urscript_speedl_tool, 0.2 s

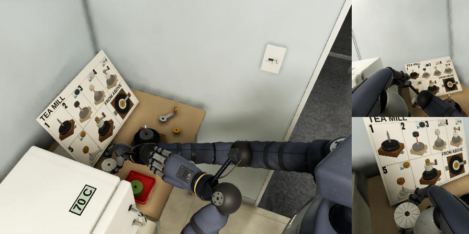R -245 1030 625, -56 79 -24, -40 0 92, 49, tips 15 15 124, 24 79 125, 7 78 125, -10 40 59, -21 40 54. L -7 777 488, -21 74 64, 86 45 -24, 96, tips 15 12 123, 21 -106 124, 4 -106 125, -13 -107 122, -28 -104 102. Camera 1109, 0 77 64, 100 0 0

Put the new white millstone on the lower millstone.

speedl(in_tool([0.009, 0.065, -0.231, -0.32, 0.00, 0.41]), a=5) # right
rq_move(165) # right
set_thumb([0.000, 0.000, 0.000]) # right
set_index([0.000, 0.000, 0.000]) # right
set_middle([0.000, 0.000, 0.000]) # right
set_ring([0.000, 0.005, -0.008]) # right
set_little([-0.001, 0.006, -0.010]) # right
speedl(in_tool([0.000, 0.000, 0.000, 0.00, 0.00, 0.00]), a=5) # left
rq_move(0) # left
set_thumb([0.000, 0.000, 0.000]) # left
set_index([0.000, 0.000, 0.000]) # left
set_middle([0.000, 0.000, 0.000]) # left
set_ring([0.000, 0.000, 0.000]) # left
set_little([0.000, 0.000, 0.000]) # left
